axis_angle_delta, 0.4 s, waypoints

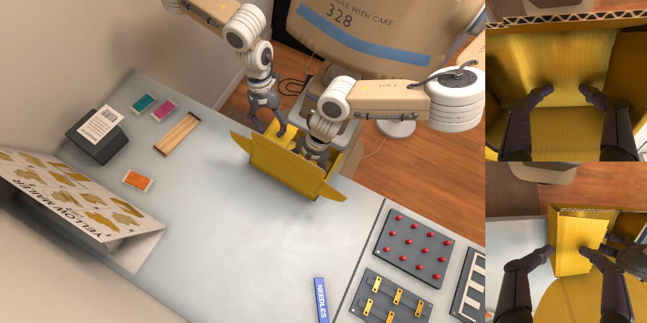R 361 -98 90, 17 35 -92, -3 93 35, 41, tips 0 -29 146, 0 29 146. L 390 32 19, 14 -1 -99, 4 100 -1, 40, tips 0 28 146, 0 -28 147. Base. Camera 784 57 873, -35 -20 -91, -51 86 1

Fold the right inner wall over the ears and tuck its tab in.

right position: 0.1 0.3 -2.8; rotation: -0.96 -0.15 -0.21 11.2; gripper: 2.8; thumb: 0.0 0.7 -0.1; index: 0.0 -0.9 -0.2
left position: -0.1 0.1 -0.7; rotation: 0.66 0.36 -0.66 0.3; gripper: 4.2; thumb: 0.0 -0.1 0.1; index: 0.0 -0.4 0.2
base: 0.0 0.0 0.0
